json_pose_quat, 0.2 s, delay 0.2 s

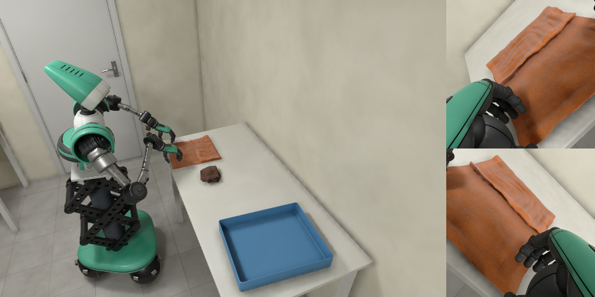R 430 -61 57, 4 1 -100, 99 15 4, 43, tips 15 18 124, 21 76 126, 4 76 125, -13 77 122, -28 78 109. L 441 147 56, 4 -1 -100, -98 20 -4, 43, tips 15 -18 125, 21 -76 125, 4 -76 126, -12 -76 122, -27 -78 109. Base. Camera 221 -1519 1123, 28 77 -57, 93 -36 -3
{"right": {"position": [0.430, -0.061, 0.057], "rotation": [0.013, 0.650, 0.760, 0.017], "gripper": 0.043, "thumb": [0.015, 0.018, 0.124], "index": [0.021, 0.076, 0.126], "middle": [0.004, 0.076, 0.125], "ring": [-0.013, 0.077, 0.122], "little": [-0.028, 0.078, 0.109]}, "left": {"position": [0.441, 0.147, 0.056], "rotation": [0.012, -0.631, 0.775, -0.015], "gripper": 0.043, "thumb": [0.015, -0.018, 0.125], "index": [0.021, -0.076, 0.125], "middle": [0.004, -0.076, 0.126], "ring": [-0.012, -0.076, 0.122], "little": [-0.027, -0.078, 0.109]}, "base": [0.000, 0.000, 0.000]}

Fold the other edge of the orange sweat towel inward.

{"right": {"position": [0.439, -0.058, 0.018], "rotation": [0.012, 0.647, 0.762, 0.017]}, "left": {"position": [0.449, 0.152, 0.017], "rotation": [0.013, -0.634, 0.773, -0.016], "thumb": [0.015, -0.017, 0.124], "ring": [-0.013, -0.077, 0.122]}}
